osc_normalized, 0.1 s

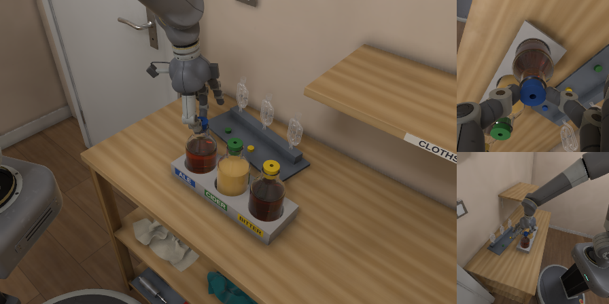R 457 -275 196, 2 -14 -99, 100 7 1, 29, tips 0 -27 175, 30 105 172, 0 25 178, -30 95 176. Base. Camera -238 -528 754, 72 18 -67, 27 -96 3

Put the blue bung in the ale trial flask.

[-0.001, -0.005, -0.011, 0.002, 0.000, 0.033, 0.81, 0.000, 0.000, 0.000, 0.000, 0.000, 0.000, 0.000, 0.000, 0.000, 0.000, 0.000, 0.000, 0.000, 0.000, 0.000]
